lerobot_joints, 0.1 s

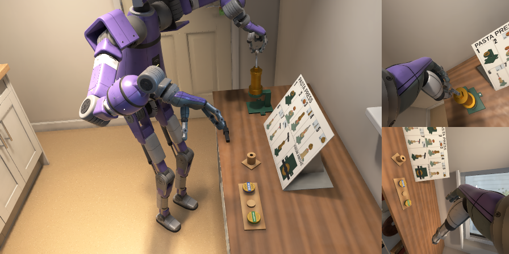R joints 43 54 -7 106 -122 71 129, 537 -369 371, 57 -40 -72, 57 82 0, 96, tips 15 -12 123, 21 106 124, 4 106 125, -13 107 122. L joints 114 70 -102 131 58 -95 99, 400 298 328, 0 0 -100, -76 -65 0, 22, tips 15 -28 125, 24 -65 125, 6 -65 125, -10 -41 66. Torso joints 530. Base. Camera 1013 -1019 1014, -49 62 -61, 82 56 -9
{"right_j1.pos": 43.1, "right_j2.pos": 54.4, "right_j3.pos": -7.2, "right_j4.pos": 105.5, "right_j5.pos": -121.9, "right_j6.pos": 70.6, "right_j7.pos": 128.9, "right_grip.pos": 100, "right_thumb_x.pos": 15.0, "right_thumb_y.pos": -12.1, "right_thumb_z.pos": 123.1, "right_index_x.pos": 21.1, "right_index_y.pos": 105.6, "right_index_z.pos": 124.2, "right_middle_x.pos": 3.9, "right_middle_y.pos": 106.3, "right_middle_z.pos": 125.3, "right_ring_x.pos": -12.5, "right_ring_y.pos": 106.7, "right_ring_z.pos": 121.6, "left_j1.pos": 113.9, "left_j2.pos": 70.3, "left_j3.pos": -101.8, "left_j4.pos": 131.0, "left_j5.pos": 58.3, "left_j6.pos": -94.7, "left_j7.pos": 99.4, "left_grip.pos": 23, "left_thumb_x.pos": 15.4, "left_thumb_y.pos": -28.1, "left_thumb_z.pos": 124.6, "left_index_x.pos": 24.0, "left_index_y.pos": -64.9, "left_index_z.pos": 125.2, "left_middle_x.pos": 6.3, "left_middle_y.pos": -64.6, "left_middle_z.pos": 125.3, "left_ring_x.pos": -9.8, "left_ring_y.pos": -40.6, "left_ring_z.pos": 66.0, "t1.pos": 530.3, "forward.pos": 0.0, "left.pos": 0.0, "turn_left.pos": 0.0}

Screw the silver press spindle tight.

{"right_j1.pos": 43.1, "right_j2.pos": 54.4, "right_j3.pos": -7.1, "right_j4.pos": 105.8, "right_j5.pos": -122.0, "right_j6.pos": 70.7, "right_j7.pos": 129.1, "right_grip.pos": 100, "right_thumb_x.pos": 14.9, "right_thumb_y.pos": -12.0, "right_thumb_z.pos": 123.1, "right_index_x.pos": 21.1, "right_index_y.pos": 105.6, "right_index_z.pos": 124.3, "right_middle_x.pos": 3.9, "right_middle_y.pos": 106.3, "right_middle_z.pos": 125.3, "right_ring_x.pos": -12.6, "right_ring_y.pos": 106.7, "right_ring_z.pos": 121.6, "left_j1.pos": 113.6, "left_j2.pos": 74.9, "left_j3.pos": -101.2, "left_j4.pos": 132.3, "left_j5.pos": 57.3, "left_j6.pos": -87.2, "left_j7.pos": 87.5, "left_grip.pos": 22, "left_thumb_x.pos": 14.4, "left_thumb_y.pos": -28.1, "left_thumb_z.pos": 124.6, "left_index_x.pos": 24.0, "left_index_y.pos": -62.9, "left_index_z.pos": 125.2, "left_middle_x.pos": 6.3, "left_middle_y.pos": -65.1, "left_middle_z.pos": 125.5, "left_ring_x.pos": -9.9, "left_ring_y.pos": -40.6, "left_ring_z.pos": 66.1, "t1.pos": 530.3, "forward.pos": 0.0, "left.pos": 0.0, "turn_left.pos": 0.0}
